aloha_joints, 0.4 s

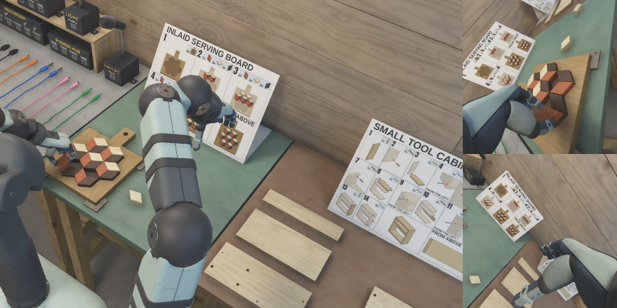R joints 161 4 52 74 66 -42 -23, 504 -61 415, 0 0 -100, 100 0 0, 81, tips 13 -10 103, 18 89 104, 3 90 105, -11 90 102. L joints 158 50 -17 109 -1 -16 -75, 459 387 57, 0 0 -100, -87 49 0, 15, tips 12 -20 104, 13 -58 105, 5 -38 53, -9 -36 47. Torso joints 688. Base. Camera -133 -423 1145, 61 29 -73, 53 -84 10
[2.759, 0.879, -0.297, 1.909, -0.013, -0.273, -1.306, 0.19, 0.012, -0.020, 0.104, 0.013, -0.058, 0.105, 0.005, -0.038, 0.053, -0.009, -0.036, 0.047, 2.808, 0.074, 0.911, 1.287, 1.154, -0.729, -0.402, 1.00, 0.013, -0.010, 0.103, 0.018, 0.089, 0.104, 0.003, 0.090, 0.105, -0.011, 0.090, 0.102, 0.688, 0.000, 0.000, 0.000]

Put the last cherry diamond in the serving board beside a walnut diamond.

[2.716, 0.888, -0.276, 1.892, -0.020, -0.271, -1.306, 0.00, 0.014, -0.035, 0.100, 0.015, -0.044, 0.101, 0.005, -0.038, 0.052, -0.009, -0.036, 0.047, 2.808, 0.074, 0.911, 1.288, 1.154, -0.729, -0.402, 1.00, 0.013, -0.010, 0.103, 0.018, 0.089, 0.104, 0.003, 0.090, 0.105, -0.011, 0.090, 0.102, 0.688, 0.000, 0.000, 0.000]
